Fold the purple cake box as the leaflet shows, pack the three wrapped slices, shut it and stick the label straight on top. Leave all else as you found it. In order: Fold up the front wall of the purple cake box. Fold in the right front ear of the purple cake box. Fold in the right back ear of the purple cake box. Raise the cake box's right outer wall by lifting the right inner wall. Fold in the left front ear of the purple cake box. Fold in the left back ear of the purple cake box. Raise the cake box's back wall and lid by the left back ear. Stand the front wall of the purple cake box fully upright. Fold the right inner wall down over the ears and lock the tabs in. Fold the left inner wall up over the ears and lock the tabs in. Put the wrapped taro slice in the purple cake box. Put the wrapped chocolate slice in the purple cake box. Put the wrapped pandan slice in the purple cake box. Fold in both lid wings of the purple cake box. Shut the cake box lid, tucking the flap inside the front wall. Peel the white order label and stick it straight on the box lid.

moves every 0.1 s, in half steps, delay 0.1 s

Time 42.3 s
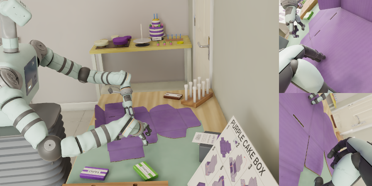C524 R497682532539591512524477594029t513511590i513568591m505537562e410649477 L473684592502600497475503597081t516505603i518411604m503405604e411646659

R501500504 Lt494501499m502513503
Lt493500500m502514503
hold
Lm502515503
Lt494500500m502516503
Lt494500499m502517503
hold
Lt494499500m502518504
R501498502 Lm502519504
hold
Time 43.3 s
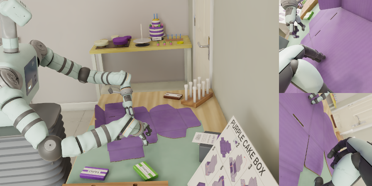C524 R497682532539591512524477594029t513511590i513568591m505537562e410649477 L473684591502600497475504597081t512506602i518411604m503407605e411646659

Lm502520503
hold
Lt497500500m502521503
Lt498500500
Lm502522502
Lm502522502
Lt499499500m502523502
hold
Lt500499500m501523502
hold
L496520508m501524502
Lt500499500
hold
